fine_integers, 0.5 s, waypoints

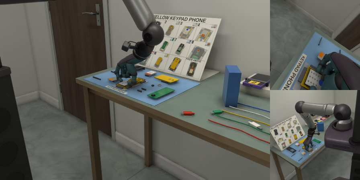R 413 -129 8, -10 4 -99, 32 95 1, 20, tips 17 22 107, 17 71 108, 6 44 70, -10 40 63, -22 39 57. Base. Camera -418 -607 366, 82 43 -37, 46 -89 -2
41304,-12891,768,-4887,-29969,-366,1968,1678,2249,10664,1677,7061,10776,630,4374,7038,-1014,4046,6295,-2158,3929,5653,0,0,0

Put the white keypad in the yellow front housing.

41256,-12856,711,-4892,-29919,-402,2395,1678,1949,10669,1676,7360,10783,628,4372,7075,-1018,4053,6394,-2136,3927,5673,-122,-43,5
